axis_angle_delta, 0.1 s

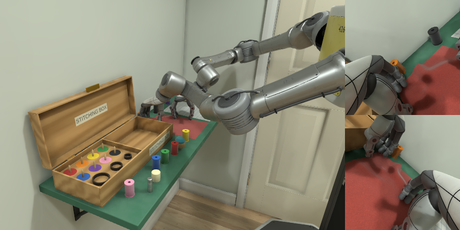R 615 -238 16, 0 0 -100, 99 -12 0, 54, tips 13 15 134, 25 86 136, 7 86 135, -11 87 131. L 731 -124 24, 0 0 -100, -91 42 0, 35, tips 14 -26 135, 25 -79 136, 7 -75 135, -11 -76 131. Base. Camera 490 875 498, 14 -91 -39, -99 -17 3

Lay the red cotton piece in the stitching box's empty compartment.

right position: -0.1 0.0 -0.2; rotation: 0.26 0.97 -0.02 0.2; gripper: 5.4; thumb: 0.0 0.0 0.0; index: 0.0 0.1 0.0; middle: 0.0 -0.1 0.0; ring: 0.0 0.0 0.0
left position: -1.5 0.3 0.7; rotation: 0.56 0.66 0.51 0.2; gripper: 3.8; thumb: 0.0 0.3 0.0; index: 0.0 0.1 0.0; middle: 0.0 -0.2 0.0; ring: 0.0 -0.2 0.0
